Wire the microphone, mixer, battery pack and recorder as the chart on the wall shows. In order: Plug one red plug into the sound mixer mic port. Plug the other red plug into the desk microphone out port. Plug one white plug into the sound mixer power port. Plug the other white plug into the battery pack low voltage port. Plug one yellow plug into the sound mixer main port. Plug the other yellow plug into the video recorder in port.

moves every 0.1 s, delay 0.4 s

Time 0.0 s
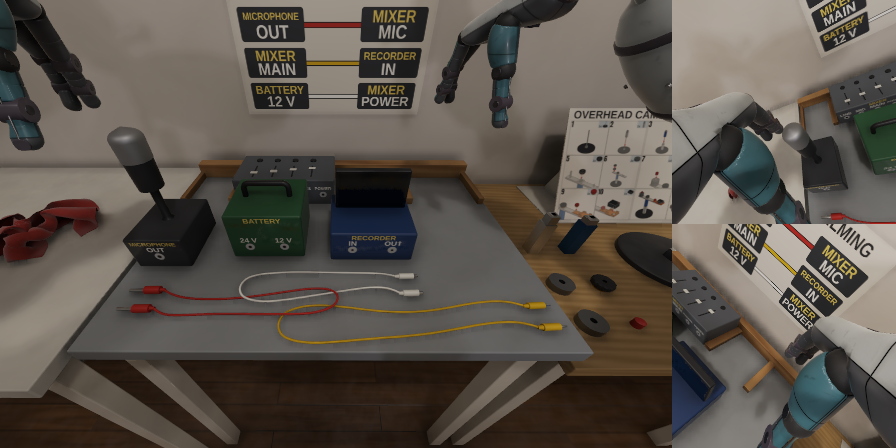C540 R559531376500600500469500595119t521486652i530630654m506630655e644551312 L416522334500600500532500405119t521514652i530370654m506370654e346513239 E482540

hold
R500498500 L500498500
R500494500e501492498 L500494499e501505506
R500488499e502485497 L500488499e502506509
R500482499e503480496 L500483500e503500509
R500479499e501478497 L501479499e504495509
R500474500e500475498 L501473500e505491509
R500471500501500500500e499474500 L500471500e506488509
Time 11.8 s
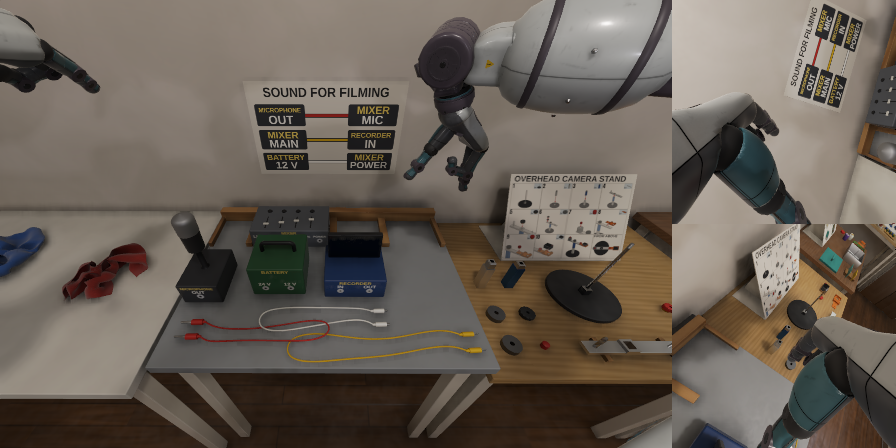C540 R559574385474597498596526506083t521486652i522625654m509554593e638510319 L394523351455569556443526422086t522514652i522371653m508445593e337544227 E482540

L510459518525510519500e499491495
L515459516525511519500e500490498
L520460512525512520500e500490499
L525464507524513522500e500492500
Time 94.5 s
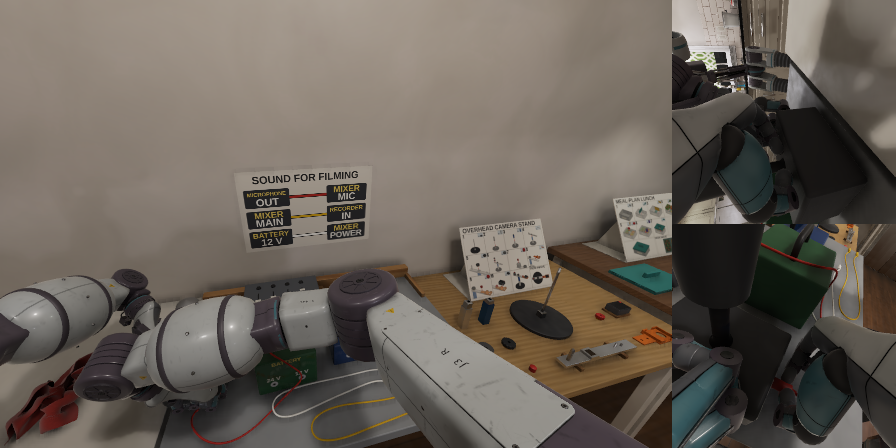C524 R420656351479597511595517525000t523543633i527570636m509556579e512575339 L406642374579557520476500597012t524465634i526419635m509446593e369568290 E486524

hold
R499503506 Lt502500500
R499503504
R500503501499499499500
R500503499 Li499493503
Re502505499
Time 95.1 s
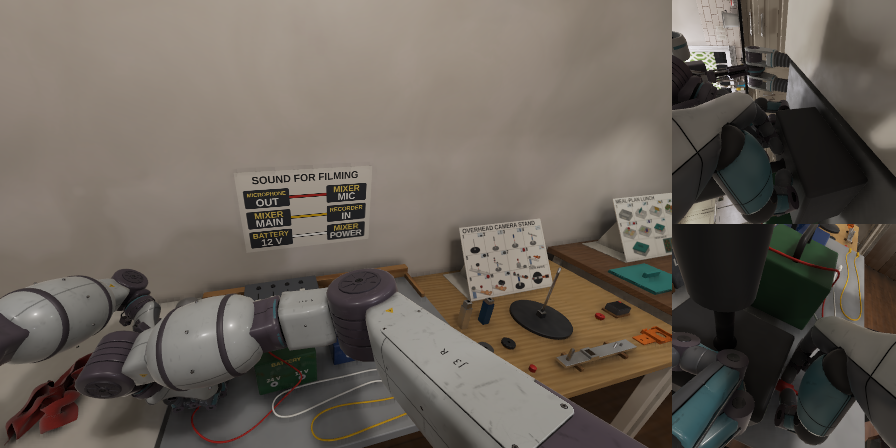C524 R420656352479597511595518525000t521543633i527570636m509556579e512575339 L406642374579557520476500597012t524465633i526420635m509446593e369568290 E486524

R500503500 Lt502501501
hold
hold
hold
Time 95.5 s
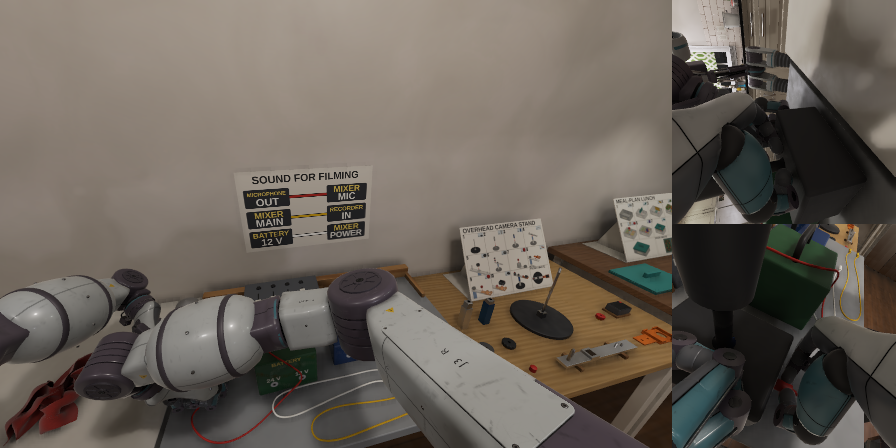C524 R420656351480597511595517525000t523543633i528570636m509556579e512575339 L406642374580557519476500597012t524464633i526418635m509446593e369568290 E486524

R499503502 Lt502502501i499495503
R499503504
R498503505
R498503507
hold
L499513499500500500500
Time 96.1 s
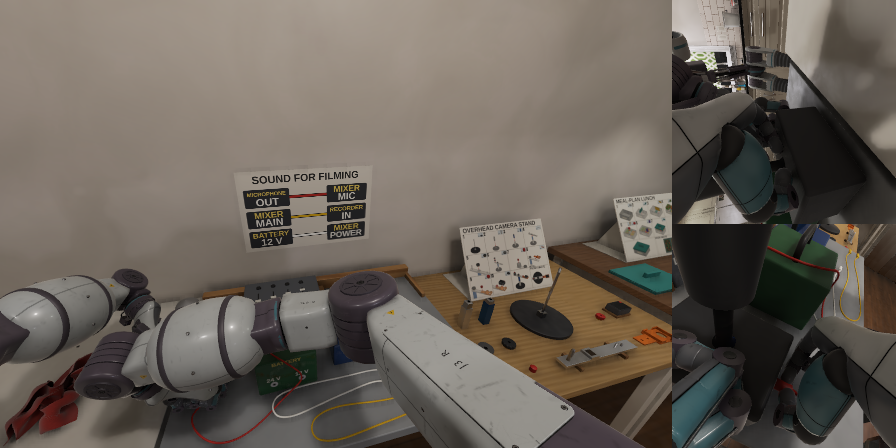C524 R420656351480597510595517525000t523543633i527570636m509556579e512576339 L406642374579557520476500597012t524464633i526418635m509446593e369568290 E486524

Li499494504
hold
Rt503515493i503485491 L499512499
R498503505t501505498i501495498 L499509499t502501501
R498502504t500499500i501500500 L499506499
R498502503i500501500 L500503499
Rt501499500 L500500499
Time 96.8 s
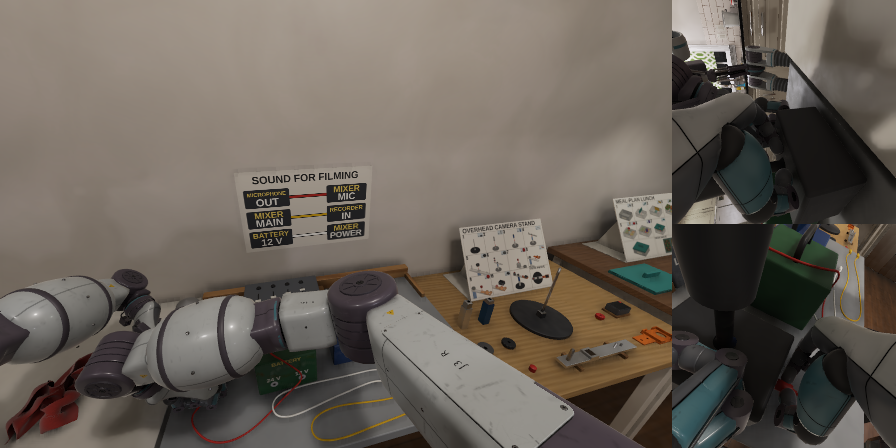C524 R420656352480597510595517525000t522543633i527570636m509556579e512576339 L406642374579557520476500597012t524465633i526419635m509446593e369568290 E486524

Rt501499500i500501500 L500500499
Rt501497500i500503500 L500500499t501500500i500498500
Rt501493500i499508499m500499504
Rt501491501i498511499m500498508 Lt499499499i501504497
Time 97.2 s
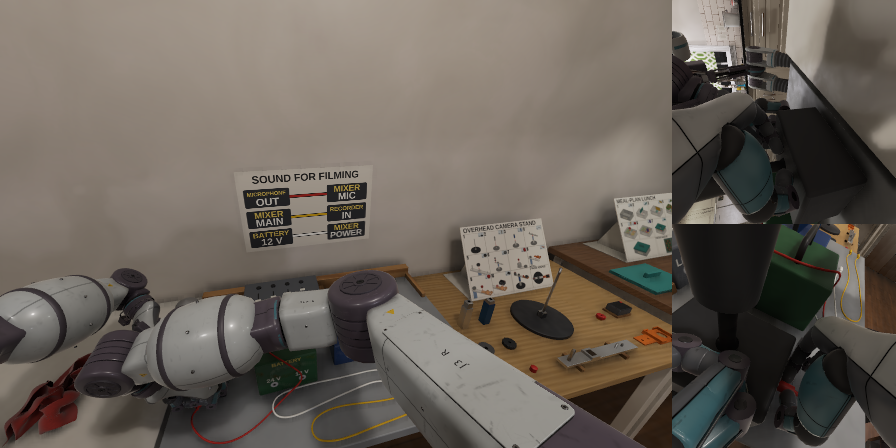C524 R420656351480597510595517525002t521541633i527572636m509556579e513575338 L407641373579558520476500597014t525465634i525416638m509446593e368567288 E486524

Rt502495500i499507499m500498509 Li501505497
Rt501499500m500499509 Lt498499500
Rt501502500i500499500m500500506
R501501498m500501504 L500502500
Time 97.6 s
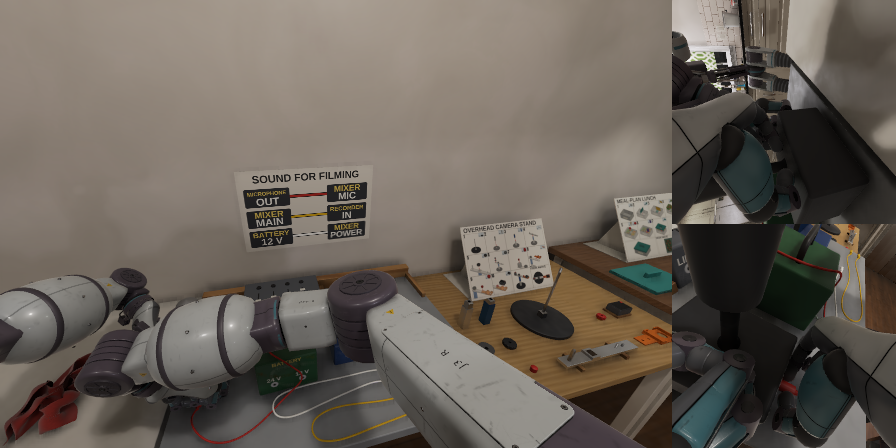C524 R420656352480597510595517525011t523535633i526579636m509555582e512575338 L407641373579558520476500597015t526465634i525414637m509446593e368567288 E486524

hold
R501502499
Rm500500501
hold
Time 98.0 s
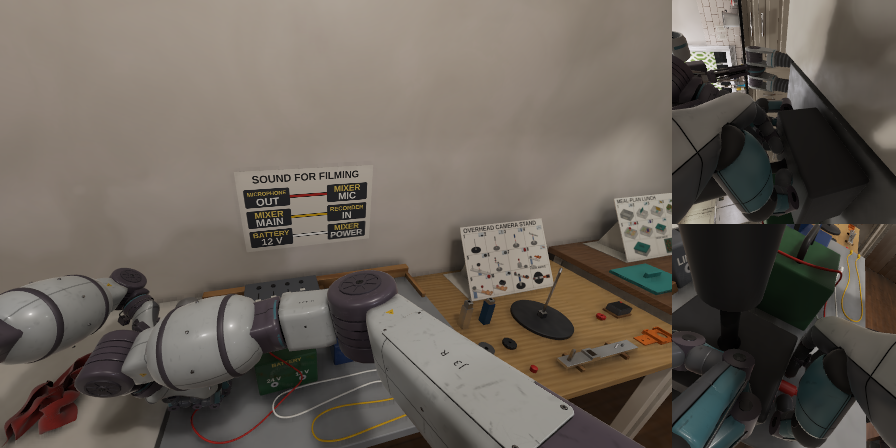C524 R420656351480597510595517525013t524535633i526581635m509554592e513575338 L407641373579557520476500597012t524465633i526419635m509446593e368567288 E486524

R501498499 L500499500t500503500i499498500
R503490496 L500489500
R507480494 L499477499500500501500i500498500
R516473493e515472512 L496465493500502504500e486474491
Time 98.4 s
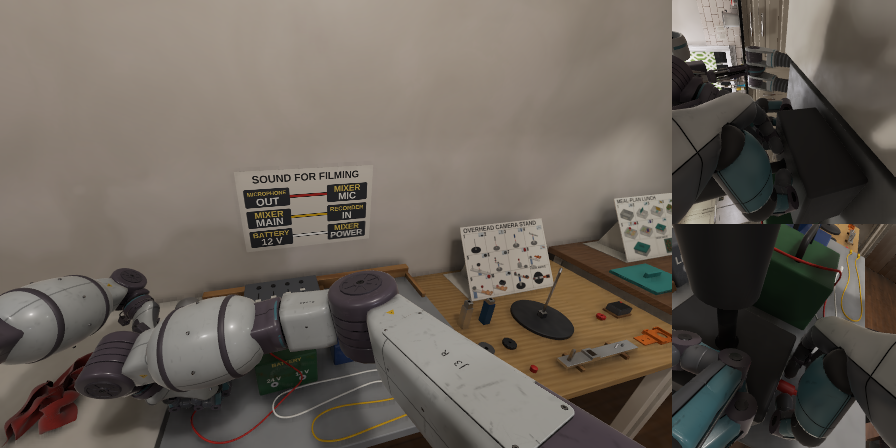C524 R420656351480597510595517525012t524535634i526581635m509554593e513575338 L407641373579557520476500597012t524464633i526419635m509446593e368567288 E486524

R526471494499500501500e522455517 L492458487499504508500e483466488
R538471499e534455518 L487452482499505512500e481460484
R546475502498501501500e545470516 L485452477499507514500e482459482
R550479506498501501500e548469513 L484452476500508516500e484458482
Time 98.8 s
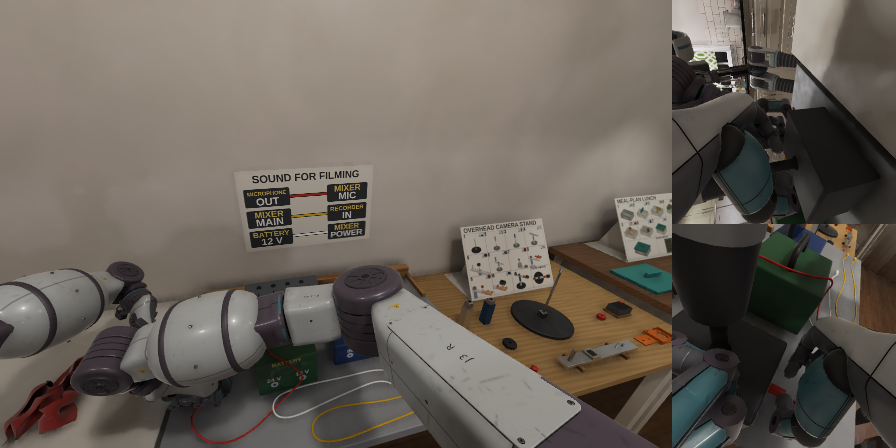C524 R423650349480597510595517525012t524535634i526581635m509554593e515573339 L406635372579559520476500597016t524467634i526417635m509446593e367565286 E486524

R552481508e549466511 L486455476500509517500e488461483
R552481509498500501500e548459508 L492458479501511516500e493464488
R551482508497501501500e549462504 L500466482501512516500e498469496
R551480510497501501500e552471501 L510471488501514515500
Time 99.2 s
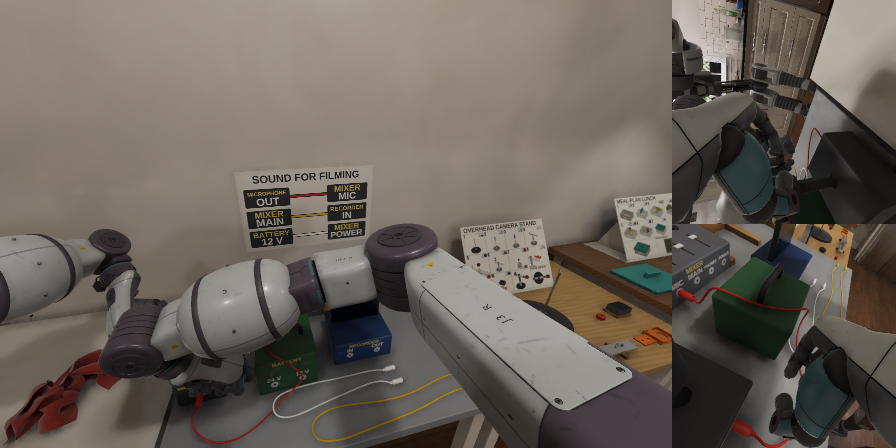C524 R441638349477597510595520525012t524535634i526581635m509554593e533554348 L400613363566574513486496599016t524467634i526416635m509446593e357544278 E486524

R551480512497501501500e556481498 L520477494501515514500
R551481513497501502500e557487496 L530486499502516513500e518476517
R550480514497501502500e557487493 L538491504502516512500e525470522
R549479513497500502500e556489490 L544497507502517510500e531475528
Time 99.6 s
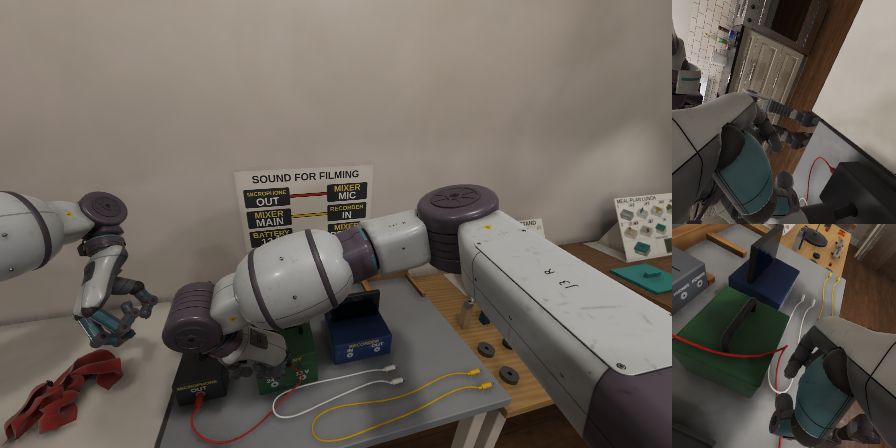C524 R462629353475596508595522524012t524535634i526581635m509554593e555539350 L399598355550587506503491600016t524467634i526416635m509446593e355531274 E486524

R548478513497500502500e556488486 L548499510502517509500e533483531
R548479514498501502500e554489483 L550505510503517509500e535487533
R548479515498501502500e553490481 L550507511503518508500e542478532
R548480514497501502500e551492479 L547510510503518508500e543480530
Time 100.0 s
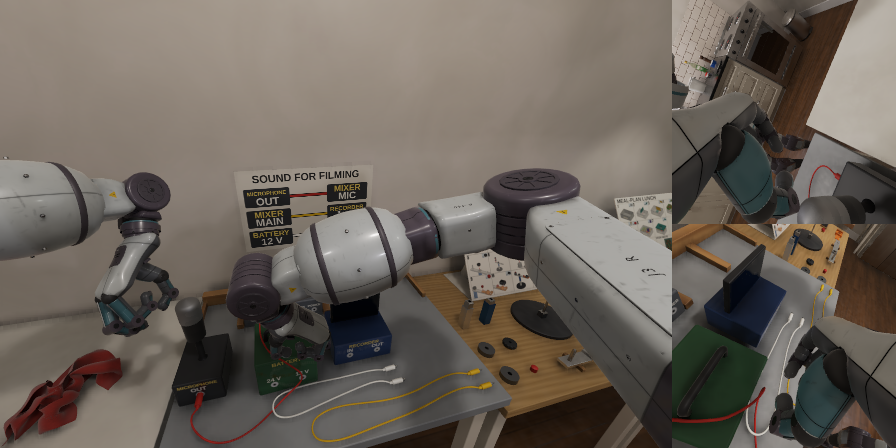C524 R483620358472596505594527522012t524535634i526581635m509554593e579533347 L413594356535594499528491596016t524467634i526416635m509446593e364519282 E486524

R548478514497501502500 L543511510504518507500e539490527
R548477514498501501500 L539514509504518507500e535498524
R548478513498502501500 L535519507503517507500e533502522
R547477512498503500500 L530520506504517507500e531501519
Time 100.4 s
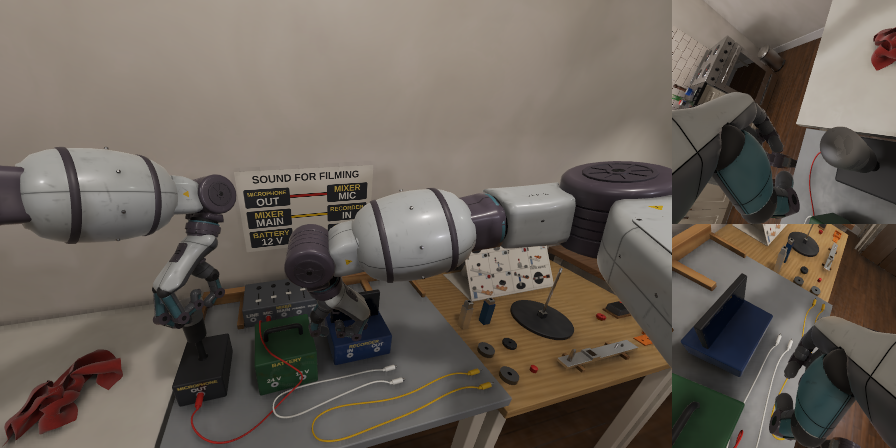C524 R504612364468595502593531520012t524535634i526581635m509554593e602529339 L433597360522597495553492585016t524467634i526416635m509446593e381512296 E486524

R548479511498503500500 L526524505504518506500e527503516
R547477511499503499500 L523524504504518506500e524505514
R548478509498504498500 L520528503503517506500e525506514
R548477508498505498500 L516529502503514505500
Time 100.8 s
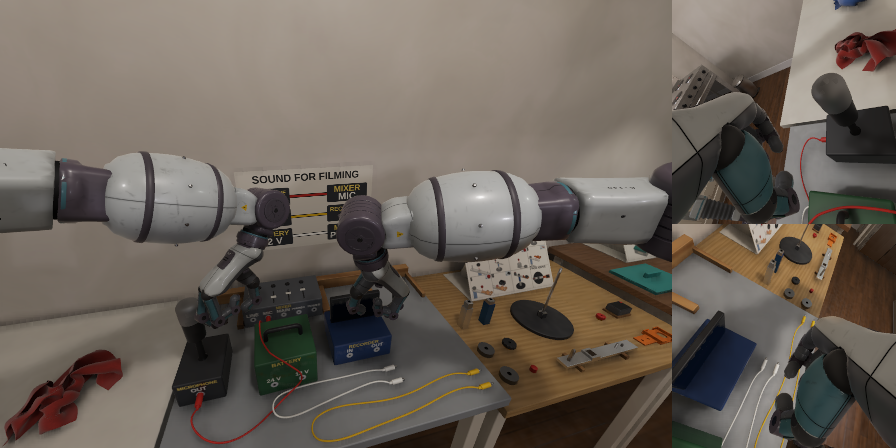C524 R524602369466594500593533516012t524535634i526581635m509554593e621527328 L447605364511599496573495568016t524467634i526416635m509446593e395512306 E486524

R547477508499505497500 L512528502503511504500
R547478507499506496500 L506525501502506502500e504520507
R545478506499506496500 L502520501
R540480505499505496500 L499511500
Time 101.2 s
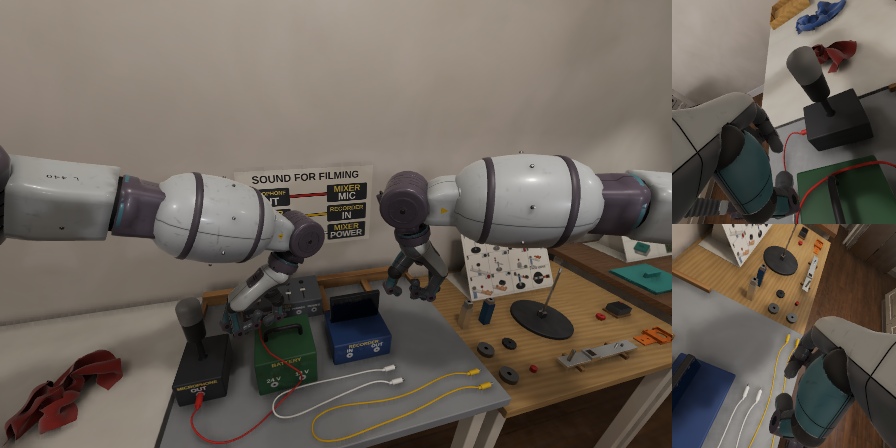C524 R544593373467594499594533510012t524535634i526581635m509554593e635526317 L455616366502600498588499548016t524467634i526416635m509446593e405515312 E486524

R534482505499505497500e512497485 L500503500
R528487503499504497500e508495489
R522490503
R511495502500501498500
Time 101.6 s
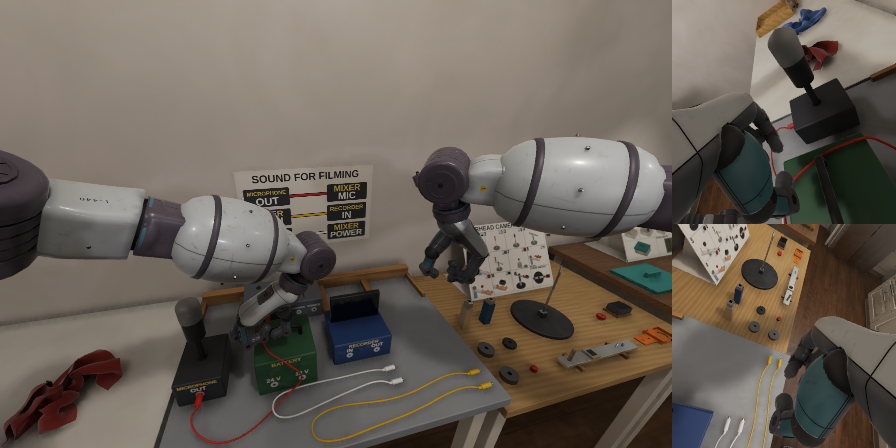C524 R564583375471596501596529502012t524535634i526581635m509554593e644526308 L457624366500600500590500543016t524467634i526416635m509446593e407521313 E486524

R503498501500501499500
hold
hold
hold
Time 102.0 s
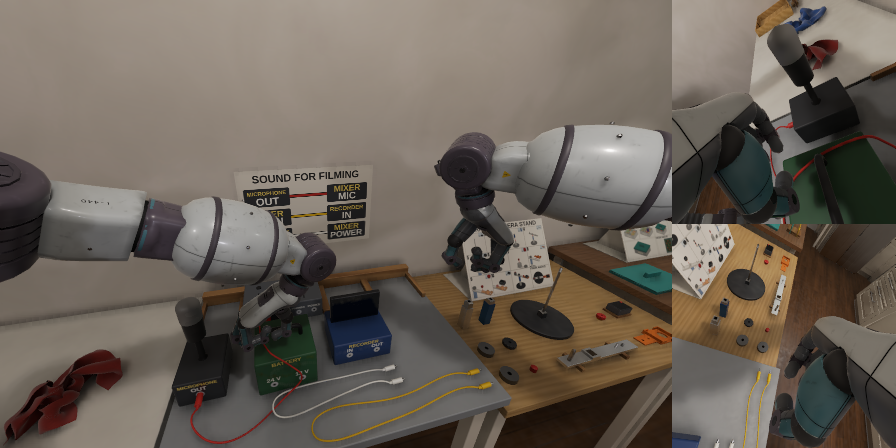C524 R573579377474596501596526498012t524535634i526581635m509554593e647525304 L457624366500600500590500543016t524467634i526416635m509446593e407521314 E486524

hold
L500499500
R500499500 L500499500
hold
hold
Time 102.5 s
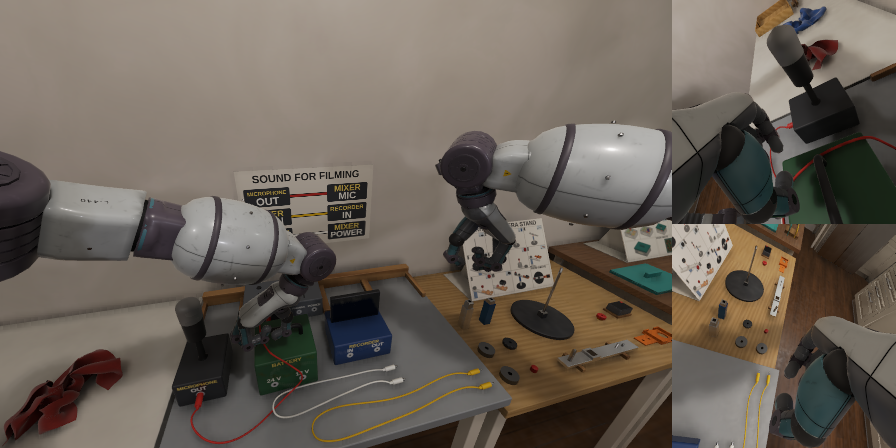C524 R573579377474597501597526498012t524535634i526581635m509554593e647525305 L457624366500600500590500543016t524467634i526416635m509446593e407521314 E486524

hold
L502506501500499500500
L503513502500498500500
L503517503500498500500
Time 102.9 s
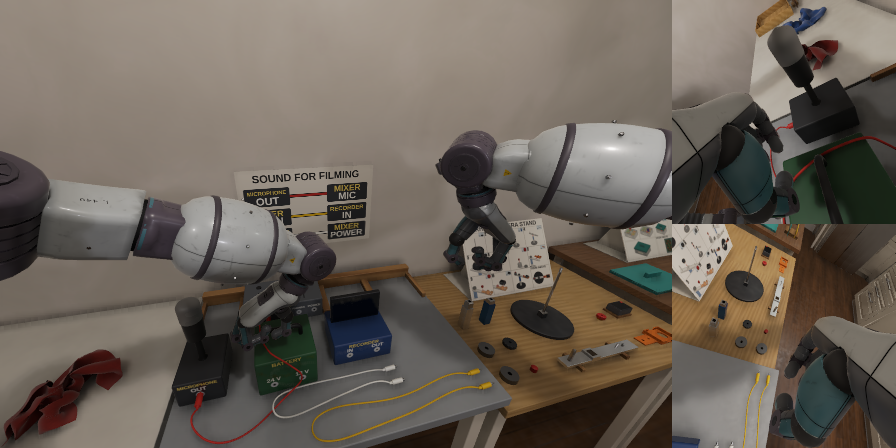C524 R573578377474597501597526498012t524535634i526581635m509554593e647525304 L457624366500600500590500543016t524467634i526416635m509446593e407521313 E486524

L503515503500498500500
L502513501
R500500500 L501510500
L500507500
L500506500
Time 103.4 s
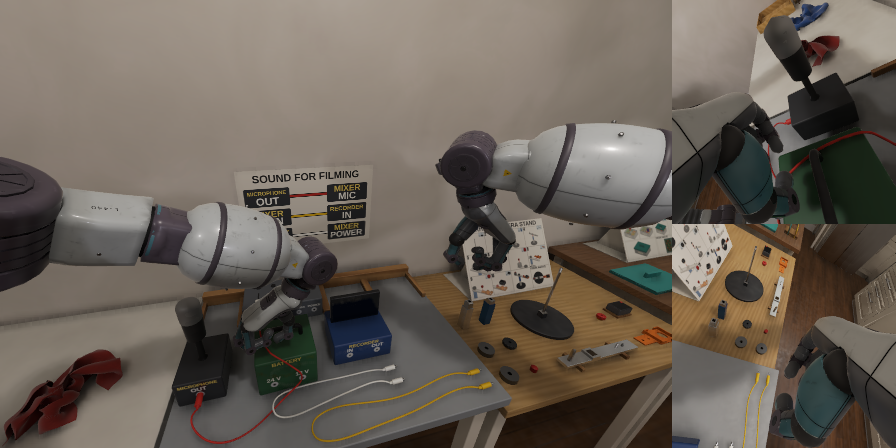C524 R573578377474597501597526498012t524535634i526581635m509554593e647525304 L458629367500600500589500545016t524467634i526416635m509446593e409525315 E486524

L500506500
L500505499
L500503499
L500501500
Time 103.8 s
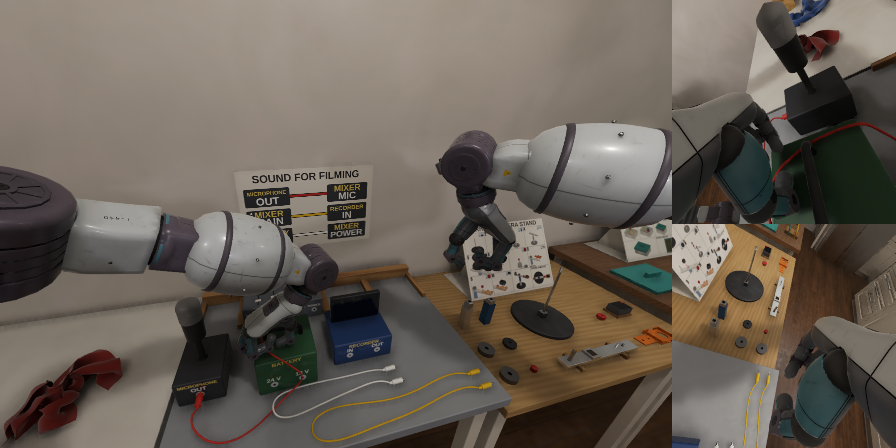C524 R573578377474597501597526498012t524535634i526581635m509554593e647525305 L459633367500600500589500546016t524467634i526416635m509446593e409528316 E486524

hold
hold
L500499500
L500498500
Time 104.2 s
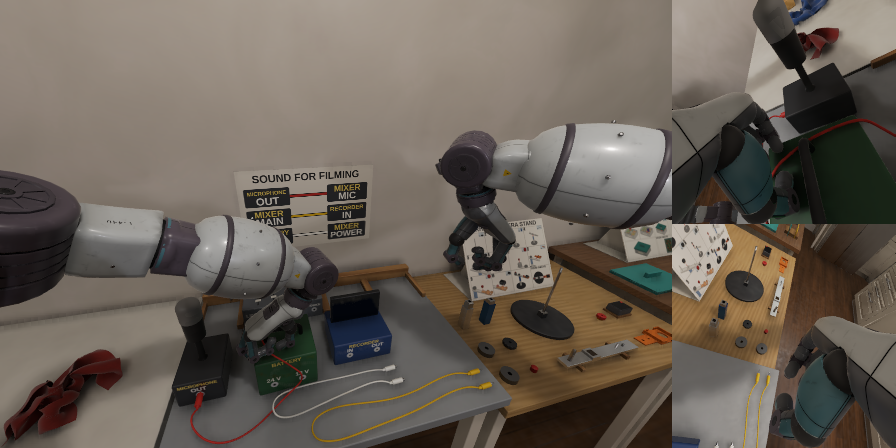C524 R573578377474597501597526498012t524535634i526581635m509554593e647525304 L459635367500600500589500546016t524467634i526416635m509446593e410529316 E486524

L500498500
hold
hold
Lt500498500i500502500
Lt500495500i500505500
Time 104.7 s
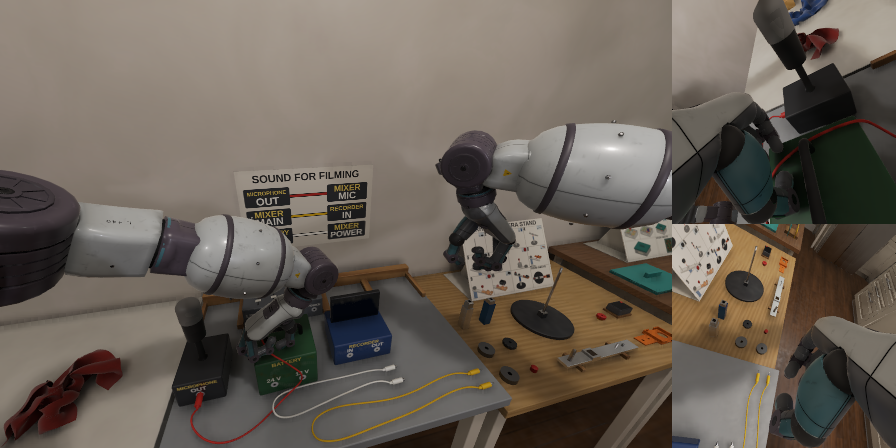C524 R573578377474597501597526498012t524535634i526581635m509554593e647525304 L459634367500600500589500546016t524467634i526416635m509446593e409528316 E486524

hold
Li500505500
Li500505500
Lt500499500i500505500
Lt500498500i500505500
Lt500497500i500505500
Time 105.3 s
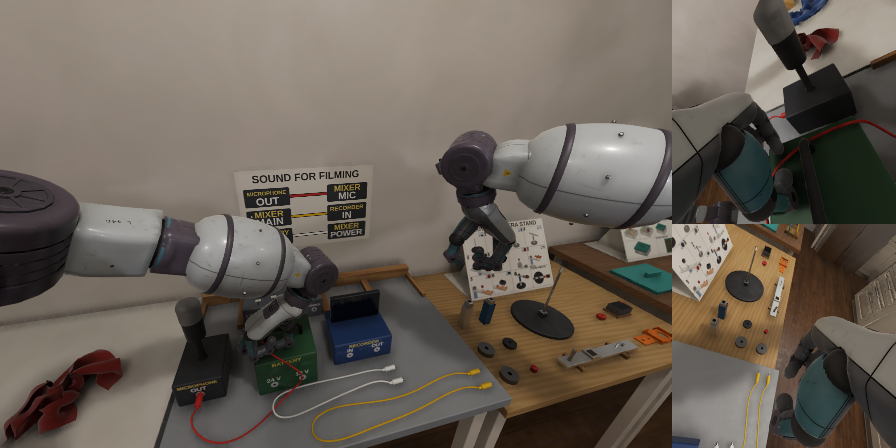C524 R573578377474597501597526498012t524535634i526581635m509554593e647525304 L459634367500600500589500546010t524463634i526421635m509446593e409528316 E486524

Lt500496500i501505500
Lt500496500i501505500
Lt500495500i500505500
Lt500496500i500505500
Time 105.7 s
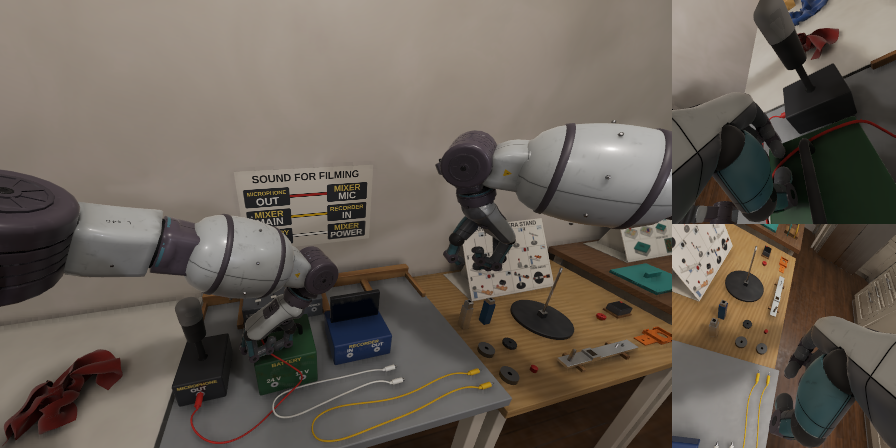C524 R573578377474597501597526498012t524535634i526581635m509554593e647525304 L459634367500600500589500546005t524461634i527427635m509446593e409528316 E486524

Lt500495499i500505499
Lt500495500i501505499
Lt500495500
Lt500495500
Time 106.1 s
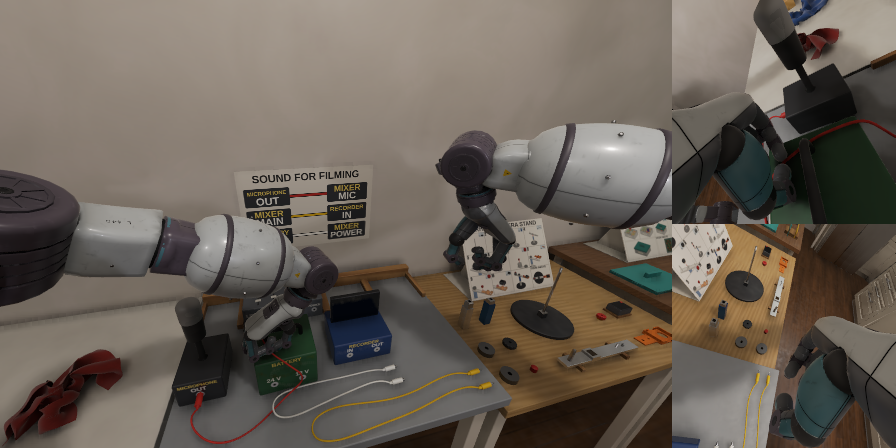C524 R573578377474597501597526498012t524535634i526581635m509554593e647525304 L459634367500600500589500546000t524456634i527433636m509446593e409528316 E486524

Lt500499499i500501499
Lt501497497i501504497m500500499
Lt501494496i501506496m500501496
L500499500t501493496i501507496
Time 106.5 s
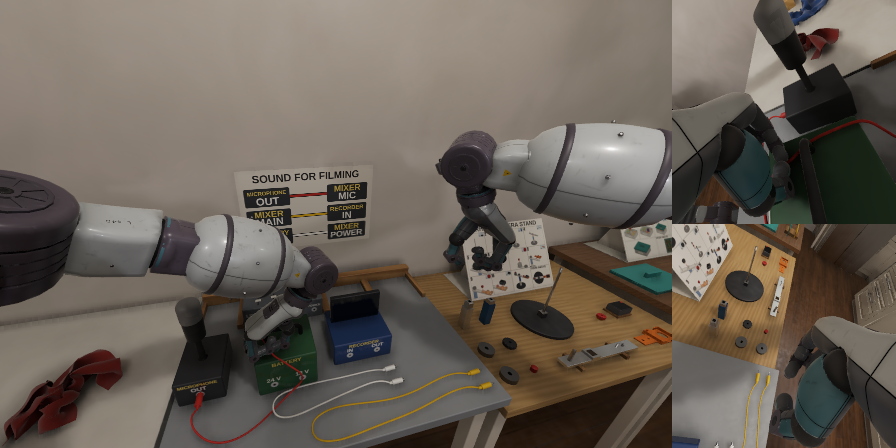C524 R573578377474597501597526498012t524535634i526581635m509554593e647525304 L459634367500600500589500546000t524453634i528435636m509446593e409528316 E486524

L500496500t501492496i501508496m500500496
L500493500t501491496m500500496
L497492498m500500496
L494492495m500500496
L489494492m500500496
L486496491i502508495m500500496
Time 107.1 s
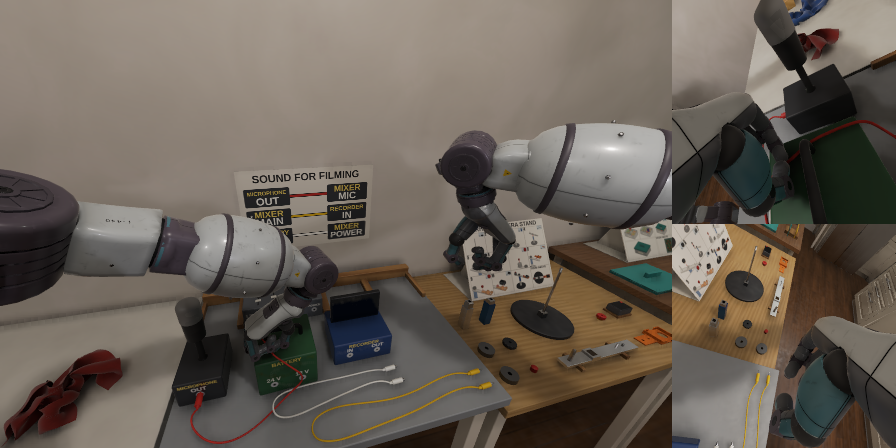C524 R573578377474597501597526498012t524535634i526581635m509554593e647525304 L459633367500600500589500546000t524453634i528436636m509446588e409527316 E486524

L490499494m500500496
Lm500499497
hold
Lm500498498
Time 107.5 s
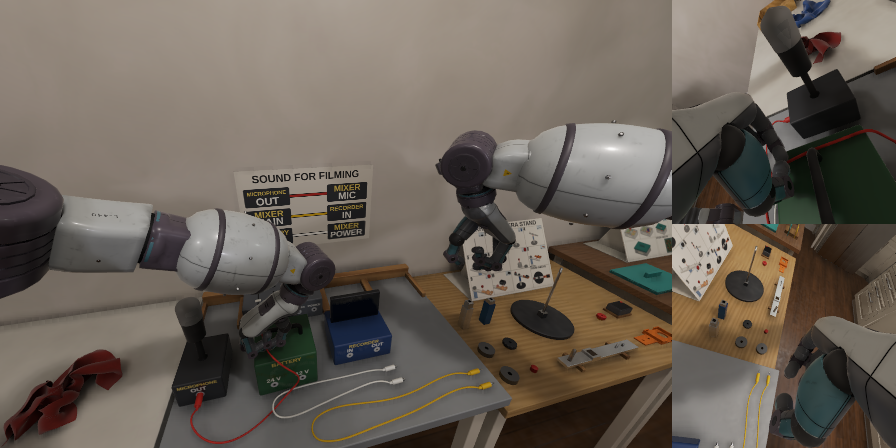C524 R573578377474597501597526498012t524535634i526581635m509554593e647525304 L456630365500600500589500546000t524453634i528436636m509446584e406525314 E486524

hold
hold
hold
hold
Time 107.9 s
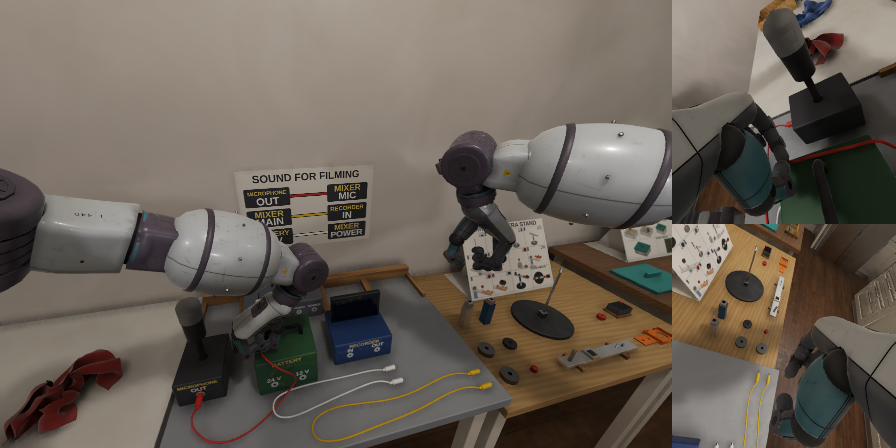C524 R573578377474597501597526498012t524535634i526581635m509554593e647525304 L454630364500600500589500546000t525453634i529436636m509445580e404525313 E486524

hold
hold
hold
hold
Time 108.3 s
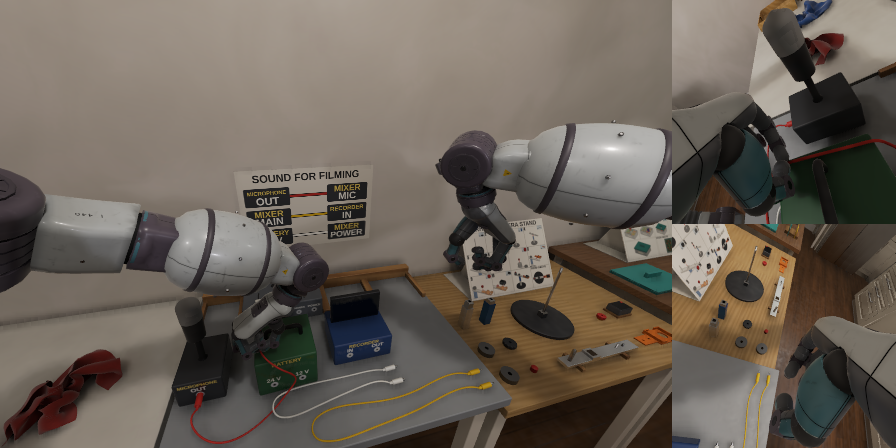C524 R573578377474597501597526498012t524535634i526581635m509554593e647525304 L454630364500600500589500546000t525453634i529436636m509444578e404525313 E486524

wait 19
L491500498501496498500
L480500497503493496500
L469501497504489493500e466497482
L464502498505487492500e461499478
L465508499505488493500
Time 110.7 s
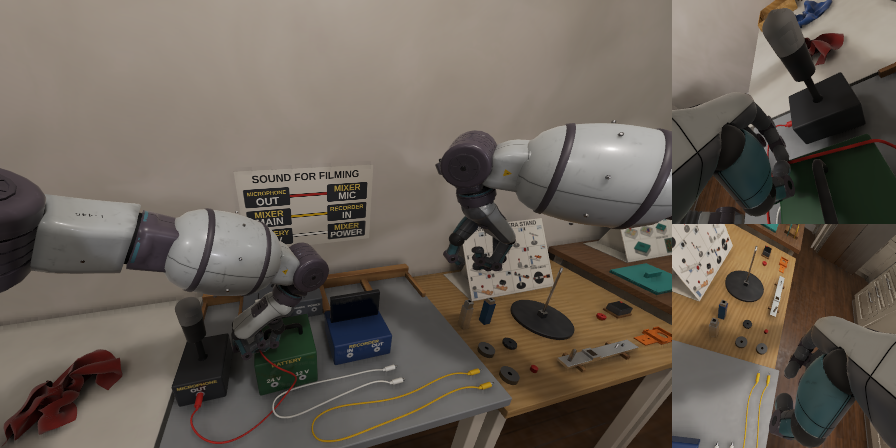C524 R573579377474597501597526498012t524535634i526581635m509554593e646525304 L452630364501600500588499548000t525453634i529436636m509444578e402525312 E486524

L472516499504490494500
L482520500503493496500
L491519501501495498500
L497513499
